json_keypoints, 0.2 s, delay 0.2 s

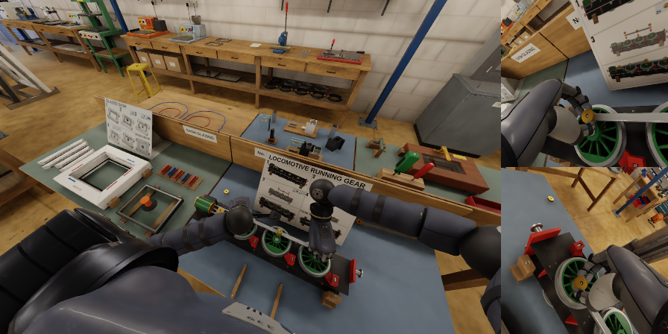R 385 -93 159, 1 1 -100, -87 -50 -1, 17, tips 15 31 124, 23 64 125, 6 62 124, -10 40 63, -21 39 58. L 376 187 158, 0 1 -100, -87 -50 0, 17, tips 15 -31 124, 24 -64 124, 6 -62 123, -10 -40 63, -21 -39 56. Base. Camera 120 35 771, 60 30 -74, 45 -89 0
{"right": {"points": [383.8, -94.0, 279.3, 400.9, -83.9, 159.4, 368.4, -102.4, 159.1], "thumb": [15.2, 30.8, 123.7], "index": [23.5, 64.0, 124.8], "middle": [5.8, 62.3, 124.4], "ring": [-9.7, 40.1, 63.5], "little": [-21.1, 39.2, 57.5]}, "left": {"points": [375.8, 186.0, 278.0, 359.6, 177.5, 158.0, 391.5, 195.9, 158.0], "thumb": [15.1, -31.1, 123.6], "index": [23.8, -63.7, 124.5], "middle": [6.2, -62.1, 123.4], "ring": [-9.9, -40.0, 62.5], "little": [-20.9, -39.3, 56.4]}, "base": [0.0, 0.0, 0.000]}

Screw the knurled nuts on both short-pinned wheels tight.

{"right": {"points": [382.6, -94.2, 279.2, 394.5, -95.1, 159.3, 372.9, -92.6, 159.1], "thumb": [17.2, 50.0, 117.9], "index": [22.0, 55.6, 122.4], "middle": [5.8, 55.2, 121.7], "ring": [-9.7, 40.2, 58.7], "little": [-20.6, 40.1, 54.6]}, "left": {"points": [377.6, 186.9, 278.8, 366.6, 188.7, 158.8, 388.7, 186.1, 158.8], "thumb": [17.1, -54.2, 115.5], "index": [21.9, -53.5, 121.1], "middle": [5.7, -55.2, 120.8], "ring": [-9.9, -40.0, 58.6], "little": [-20.8, -39.3, 53.1]}, "base": [0.1, 0.0, 0.000]}
